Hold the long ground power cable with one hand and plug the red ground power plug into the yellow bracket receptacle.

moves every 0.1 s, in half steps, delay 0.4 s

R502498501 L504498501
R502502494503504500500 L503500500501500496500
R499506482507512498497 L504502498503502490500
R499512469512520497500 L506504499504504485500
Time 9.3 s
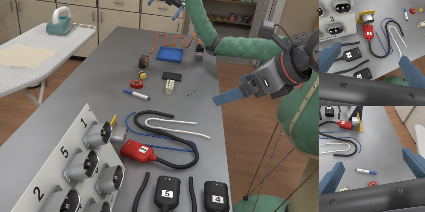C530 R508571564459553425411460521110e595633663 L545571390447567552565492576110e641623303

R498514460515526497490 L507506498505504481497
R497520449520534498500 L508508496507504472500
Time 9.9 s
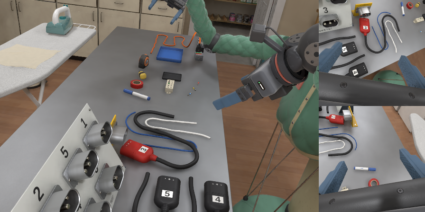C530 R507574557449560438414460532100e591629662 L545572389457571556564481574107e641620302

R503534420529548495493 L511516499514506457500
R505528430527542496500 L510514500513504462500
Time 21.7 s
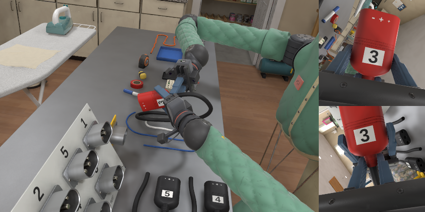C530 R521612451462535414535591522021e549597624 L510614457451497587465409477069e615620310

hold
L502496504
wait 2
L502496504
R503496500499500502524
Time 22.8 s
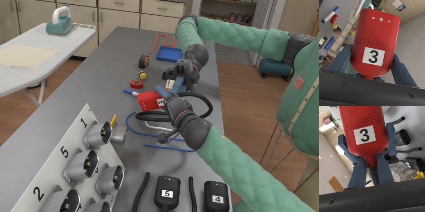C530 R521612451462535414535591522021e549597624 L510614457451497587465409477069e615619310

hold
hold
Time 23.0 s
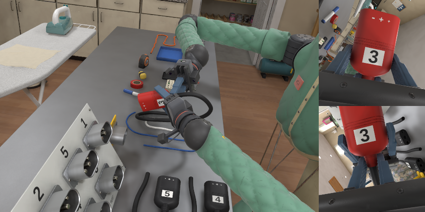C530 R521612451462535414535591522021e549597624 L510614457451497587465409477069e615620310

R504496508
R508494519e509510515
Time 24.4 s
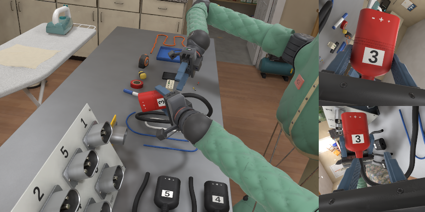C530 R526612476466550420520587545045e565581644 L511615457454510588469405494069e614608310

R482540535544480522497 L505508494446512513500
R481542536547480522500 L503508493446512513500
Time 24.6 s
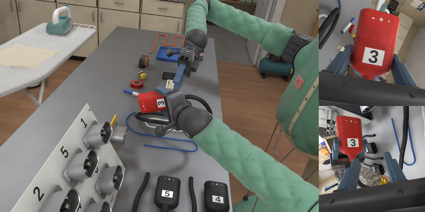C530 R524615479467555423515583554045e566576644 L511616457455517588471404503069e613602309

R480540538547480522500 L503508493446510513500e465456521
R480542538547480522500e482468465 L503506493444510512500e458452523
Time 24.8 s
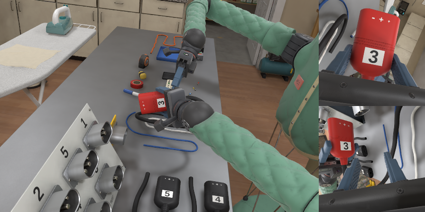C530 R522620482468564430504574567045e566572643 L511618457457532585475406523069e612596310

R479540539547480522496e480466464 L505506491444512512500e457454527
R477536538545480521500e480466461 L503504490444512512500
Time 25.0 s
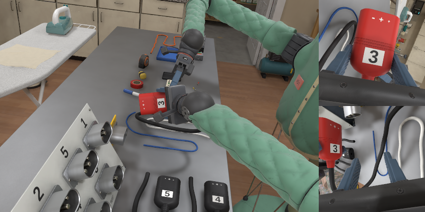C530 R520625486468572439493563578043e566567641 L511619456459545579482411542069e610592311

R480538535542482521500e480476464 L503508490446512513500
R482532532538484520500e482476465 L502504488443512513500
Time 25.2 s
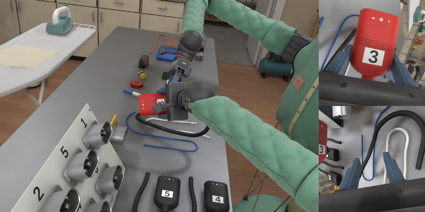C530 R518629489466579449483548586042e565563639 L511621455459558571487420558069e607587312

R487522526532488515500e483484471 L500508487444512512500
R492514519521492509500e486492476 L498514486443512513500
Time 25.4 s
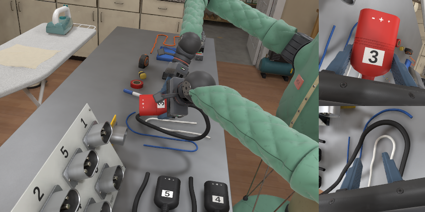C530 R515634493463584460473531591038e564559636 L511622453459569560493432573069e604582315

R497506510511496506497 L494528485447510511500
L489540481453508511500
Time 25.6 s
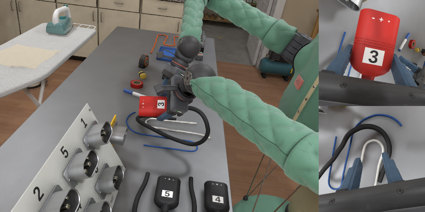C530 R513638497459586470465515592038e562556632 L511623452458577547500448585069e600578317

L483554479465506508500
R502498501500500500500 L482562481479504504500e471512520
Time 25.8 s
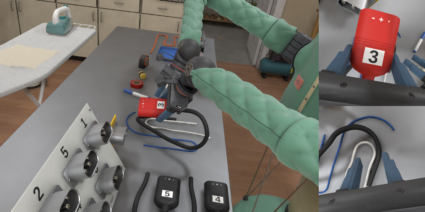C530 R511640499456587477460504592038e561554630 L511625450456583533506466594069e596573321

L484564482489502501500e478522511
L484564482492500501500e480528509
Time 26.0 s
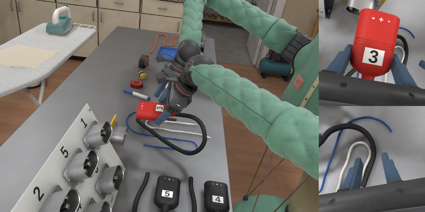C530 R511641500455587479459500591035e561553629 L510628449453586519510484598069e592570324

R503496500 L487558484e481528511
L489538491496500502500
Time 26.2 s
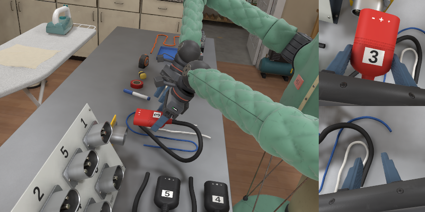C530 R511641500454587479459500591035e560553628 L507635446451587511512494599069e588570327

L494520495
L498506499
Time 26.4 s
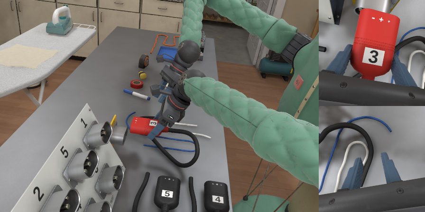C530 R511641500455587479459500591035e560553628 L505642444451587509513497599069e587571328

hold
hold
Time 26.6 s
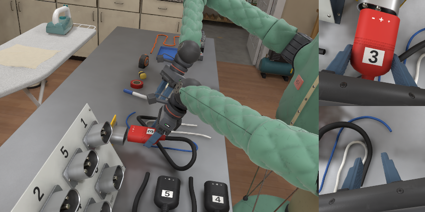C530 R511641500455587479459500591035e560553628 L504648443452587507512499599069e586574328

hold
hold
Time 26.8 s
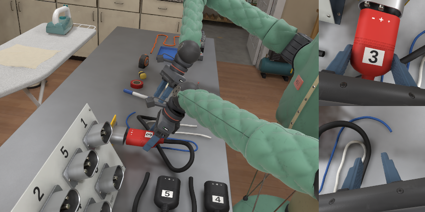C530 R511641500455587479459500591035e561553628 L503650442452587507512499599069e585575328

hold
R500498503
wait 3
R498500499502494501500
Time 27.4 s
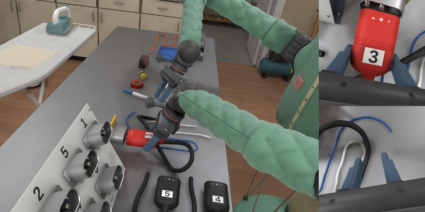C530 R511641500455587479459500591035e560553628 L503651442452587507512499599069e585576328

R492502494502488501500 L502494501497502503500
R483506486503478503500
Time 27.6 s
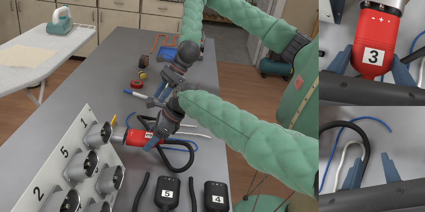C530 R511641500455587479459500591035e560553628 L503651442452587507512499599069e585576328

R475510483505470504500e484510485
R472512480506466505500e484508482 L500496500
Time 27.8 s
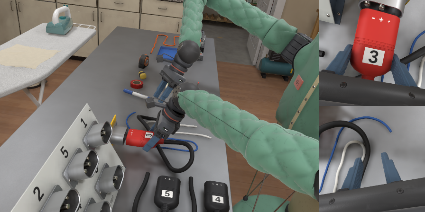C530 R511641500455587479459500591035e560553628 L503651442452587507512499599069e585576328

R472512477506464505500e482512481 L498496499497500503500
R472516477505464504500e481518479
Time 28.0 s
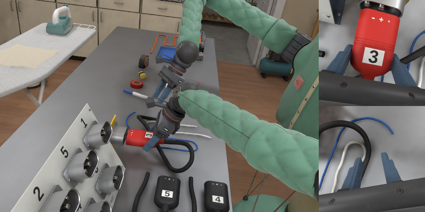C530 R509642499455587477454499589035e560553628 L503650442451587507513500599069e585576328

R471520479505468504500e478518477 L499492502497502503500
R477526481503478503500e476522476 L499494502497502503500
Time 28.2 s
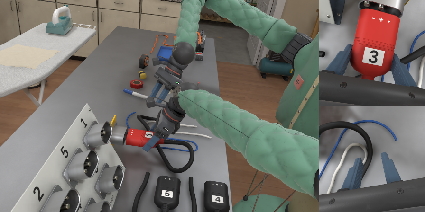C530 R506643497457587474444497582035e559554627 L503650442451587506513500599069e585575328

R483530483502490501500e476526476
R484534487e476528476 L502494501497500503500
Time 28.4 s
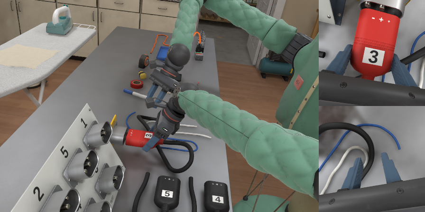C530 R503645494459587471433494574035e558554625 L503651442451587506513500599069e585576328

R486532489 L502494501
R490526490
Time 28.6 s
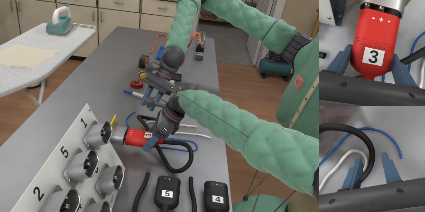C530 R500647492461587468427492568035e556555623 L502650442451587506513501599069e585575328

R493520492
R495510496
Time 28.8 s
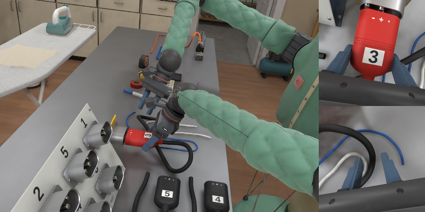C530 R498652490463587467424491564035e554557621 L502650442450587505513501599069e585575328

L502494501
hold
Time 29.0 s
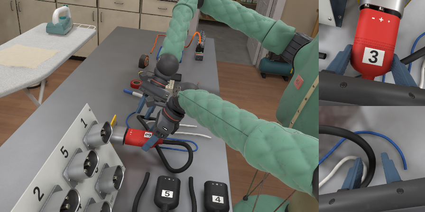C530 R496655488463587467424491564035e552559619 L502650442450586505513502599069e584575329

R503496503500500500465
hold
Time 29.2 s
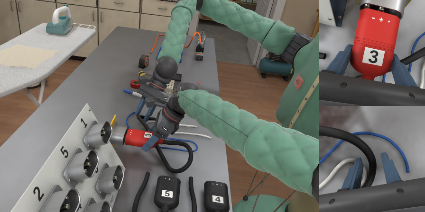C530 R495657487462587467424491564035e551561618 L502650442450586505513502599069e584575329

hold
hold
R502496501
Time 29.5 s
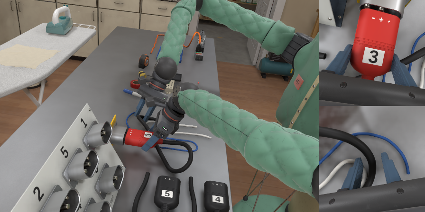C530 R495658487462587467424491564035e551562617 L502650442450586505513502599069e584575329

R502488501
R503478503
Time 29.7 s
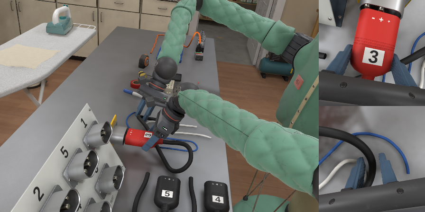C530 R495657487462587467424491564016e551562617 L502650442450586505513502599069e584575329

R503474503
R503474503e501492496
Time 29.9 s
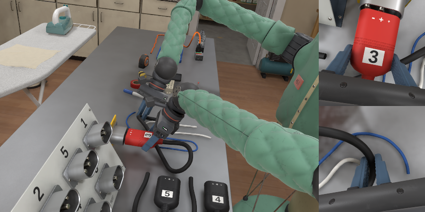C530 R495657487463587467424491564014e551562617 L502650442450586505513502599069e584575329

R502482501e498496493
Re495504493
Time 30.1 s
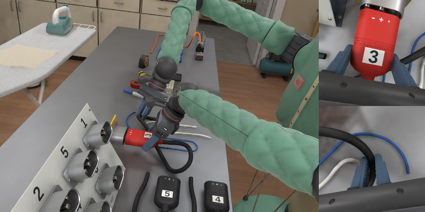C530 R495657487463587467424491564014e551561617 L502650442450586505513502599069e584575329

hold
hold
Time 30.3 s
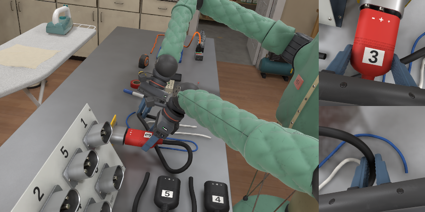C530 R495654487462587467424491564014e551560618 L502650442450586505513502599069e584575329

hold
R500496503 L497496500
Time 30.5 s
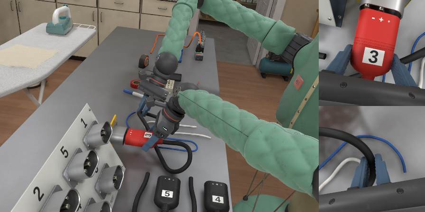C530 R495653487462587467424491564014e552559618 L502650442450586505513502599069e585575329

R497496503 L493496502
R495496503 L490496502497500500500
R495498503 L492496504
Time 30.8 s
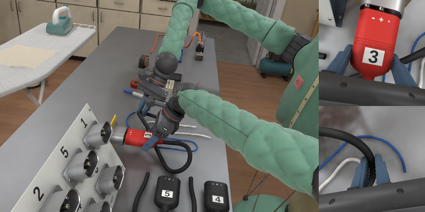C530 R495653487462587467424491564014e552559618 L502650442450586505513502599069e584575329

R495498503 L490494502
R496496502 L490494502
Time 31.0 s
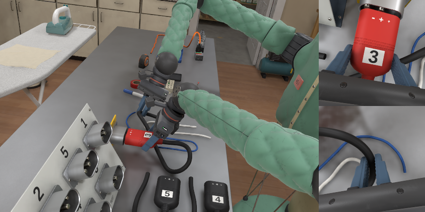C530 R495653487462587467424491564014e552559618 L502650442450586505513502599069e584575329

R496496502 L486496502
R495498503 L488496503
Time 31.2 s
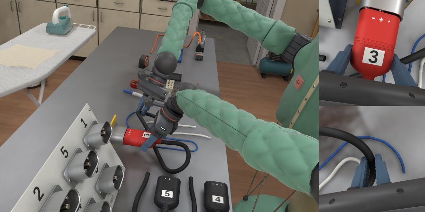C530 R494652487462587467424491564014e552559618 L501650442450587505513502599069e584575329

R495498503 L486496502
R495498503 L485498503
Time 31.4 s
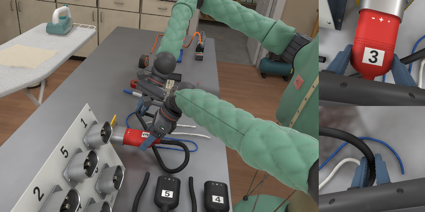C530 R494653488463587467424491564014e552559618 L500650442451587504513503599069e583575330

hold
hold
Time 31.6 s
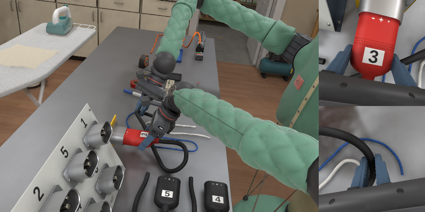C530 R493652487462587467424491564014e551559618 L499650442450587504513502599069e583575330

L494498501
hold
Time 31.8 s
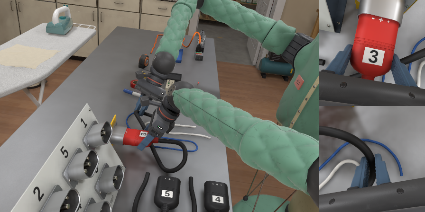C530 R492652488462587467424491564014e551559618 L498650442450587505513502599069e582575330

hold
hold
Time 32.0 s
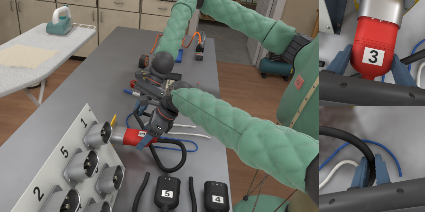C530 R492653488462587467424491564014e551560617 L497650442450586505512502599070e582575331

R499496504 L488498503
R496496505 L482498503
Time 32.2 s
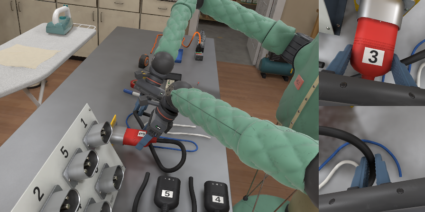C530 R492653488462587467424491564014e551560617 L497650442450587505513502599069e582575331

R495498503 L476498504e481496518
R493498502 L473498504497502503500
R493498502e493504489 L471498505
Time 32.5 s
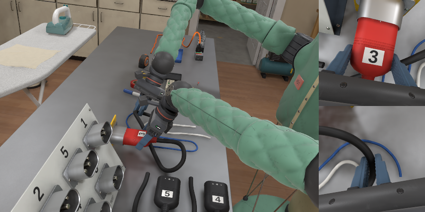C530 R492652488462587467424491564014e551560617 L497650442450587505513502599069e582575331

R493498502e495502493 L471498505
R495498503e495504493 L466498504
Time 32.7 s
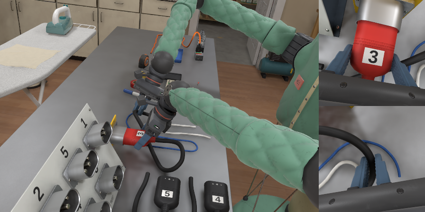C530 R491652488462587467424491564014e551560618 L496650443450587505513502599069e581575331

R493498505e495506493 L459498503
R492500504e493508492 L455498505
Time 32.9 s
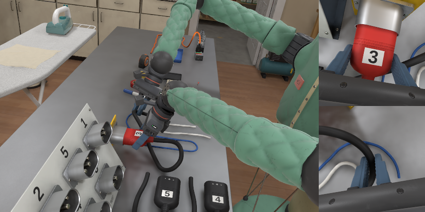C530 R490652488462587467424491564014e551560617 L494650443451587505513501599069e580575332

R493500502e493506492 L457498506
R496498502 L463496504
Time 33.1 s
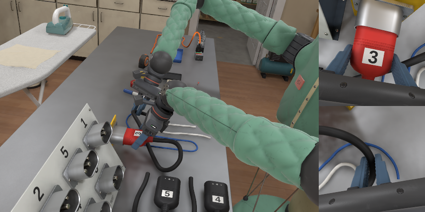C530 R490652488462587467424491564014e551559617 L494650443451587505513502599070e580575333

L472496503
hold
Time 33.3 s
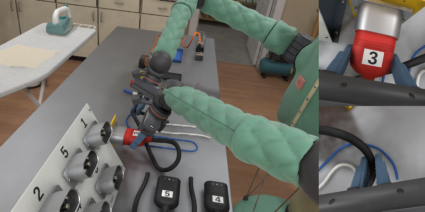C530 R489652488462587468424491564014e551560617 L492650443452587505513502599069e579574334

hold
L482496503
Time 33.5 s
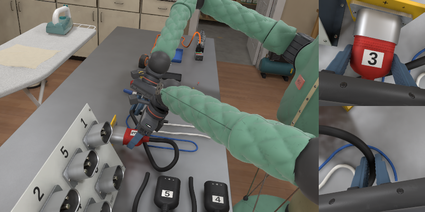C530 R488653488462587467424491564014e551560617 L490650443451587504513503599070e578574335

L490494502
L499494502
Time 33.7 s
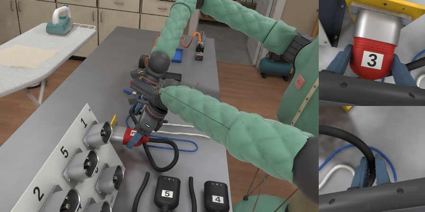C530 R488653488462587467424491564014e551560617 L490650443452587504513503599069e577574335

R503496503 L504494501
hold
hold
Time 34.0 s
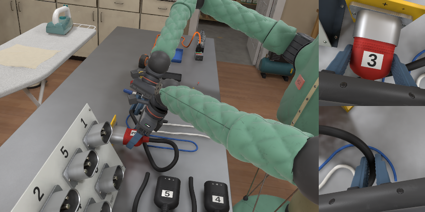C530 R488652488462587467424491564014e551560617 L490650443452587504513503599069e577574335

R504494501 L503496503
R506496499 L506496499
